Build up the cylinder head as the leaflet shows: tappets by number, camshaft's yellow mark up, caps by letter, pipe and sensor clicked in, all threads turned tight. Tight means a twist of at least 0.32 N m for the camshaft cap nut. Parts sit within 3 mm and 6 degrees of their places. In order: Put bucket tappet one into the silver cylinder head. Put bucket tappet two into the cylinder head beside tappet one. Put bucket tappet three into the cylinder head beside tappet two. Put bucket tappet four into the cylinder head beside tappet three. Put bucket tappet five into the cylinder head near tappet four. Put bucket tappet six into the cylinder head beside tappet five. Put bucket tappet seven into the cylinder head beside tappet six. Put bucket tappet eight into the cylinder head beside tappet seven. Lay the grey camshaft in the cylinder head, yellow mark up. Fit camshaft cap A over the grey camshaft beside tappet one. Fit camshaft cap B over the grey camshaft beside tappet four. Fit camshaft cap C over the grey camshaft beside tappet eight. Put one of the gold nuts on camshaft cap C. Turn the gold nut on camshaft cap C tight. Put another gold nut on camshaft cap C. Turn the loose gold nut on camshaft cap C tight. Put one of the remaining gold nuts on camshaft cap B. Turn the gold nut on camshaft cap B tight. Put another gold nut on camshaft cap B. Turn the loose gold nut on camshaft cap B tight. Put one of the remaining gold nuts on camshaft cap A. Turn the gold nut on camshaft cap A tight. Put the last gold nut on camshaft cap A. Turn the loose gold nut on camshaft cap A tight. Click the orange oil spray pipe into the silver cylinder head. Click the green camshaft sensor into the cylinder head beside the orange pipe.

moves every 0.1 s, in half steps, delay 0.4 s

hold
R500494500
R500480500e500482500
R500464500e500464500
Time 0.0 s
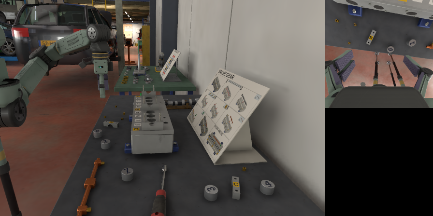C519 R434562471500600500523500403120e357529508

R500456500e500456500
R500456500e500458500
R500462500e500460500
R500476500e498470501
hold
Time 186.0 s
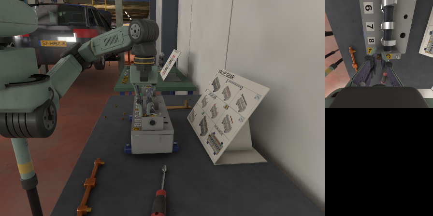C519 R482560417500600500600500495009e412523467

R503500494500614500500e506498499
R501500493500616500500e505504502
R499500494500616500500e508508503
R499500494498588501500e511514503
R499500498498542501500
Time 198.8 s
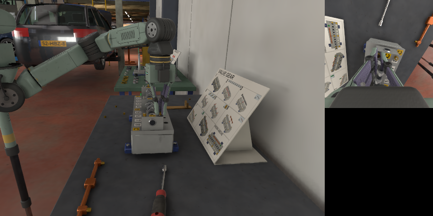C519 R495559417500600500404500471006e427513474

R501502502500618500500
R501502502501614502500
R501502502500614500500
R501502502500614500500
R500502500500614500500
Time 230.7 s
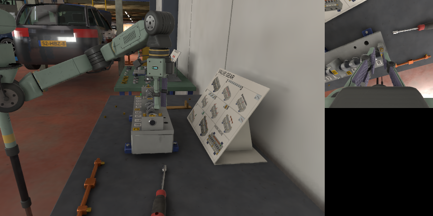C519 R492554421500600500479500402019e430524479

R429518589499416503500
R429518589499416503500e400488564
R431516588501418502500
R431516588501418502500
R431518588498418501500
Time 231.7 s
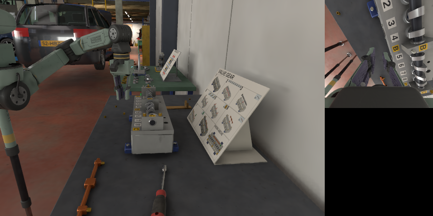C519 R454562470501600500598499481019e380521518

R437538583500422500500e404500494
R442560575501428502500e417504492
R455580557501446502500
R469590539500464500500
R483580520500480500500
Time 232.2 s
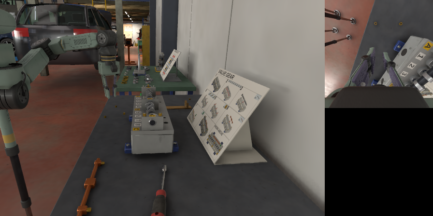C519 R435567494501600500582499557019e350521522

R495556507
R499530503
R500510500500500500500
hold
hold
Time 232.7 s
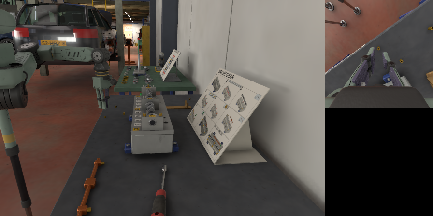C519 R424588508500600500548500588019e334527522

R499514498
R499528498
R500532500500498500500
R500526500
R500516500
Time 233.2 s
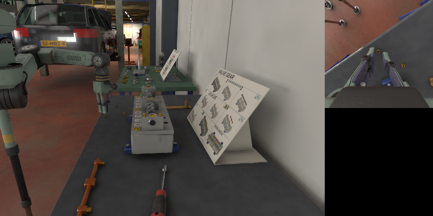C519 R424592508500600500548500588019e334529522

hold
hold
R500498500500500500481
hold
R500500500
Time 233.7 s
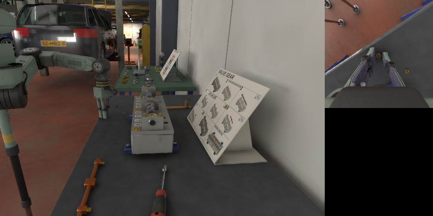C519 R424599508500600500547500588019e335531523

hold
hold
hold
hold
hold
hold
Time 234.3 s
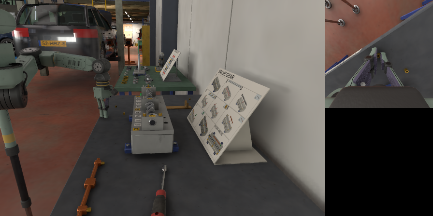C519 R424599508500600500547500588008e335531523

hold
R501472497
R504440495500494500500
R513414491500482500500
R524396481500468500500e528460492
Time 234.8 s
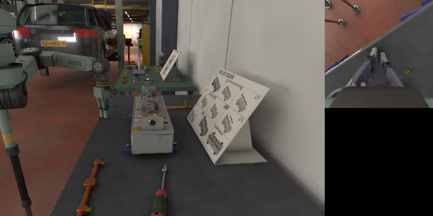C519 R424599508500600500547500588006e335531523

R538396469501448502500e548464497
R551404460501428502500e568472501
R559428453500418500500e576474499
R563444449499414498500e580480497
R563460449500414500500e582492498
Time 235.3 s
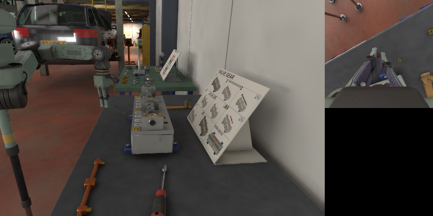C519 R427581506501600500535500594006e337524521

R563470449500412500500e587504497
R562478450499412498500e576492490
R562482450499414498500e573488484
R562484450500412500500e571480476
R564486450500412500500e573490475
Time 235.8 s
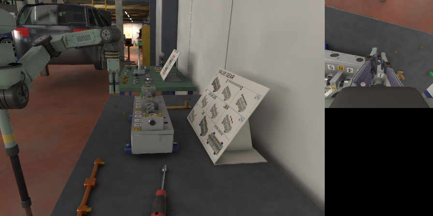C519 R442562493500600500462500592006e358517520

R562484450499412498500e569488473
R562484450499412498500e568494471
R562484450501414497500e567490465
R561488452502416499500e568502467
R546500462500432500500e552506475
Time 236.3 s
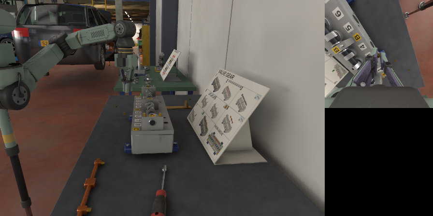C519 R460557480499600500406499534006e379514515

R532516474499452498500e532504483
R517514489499476498500
R505506497
hold
hold
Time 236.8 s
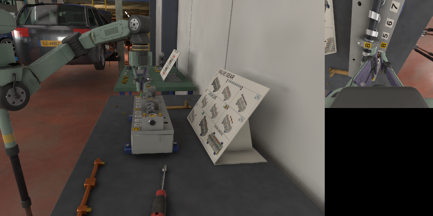C519 R475554467499600500409499459006e398513507

R499506498
R499512498
R498516501
R500514500
R500510500
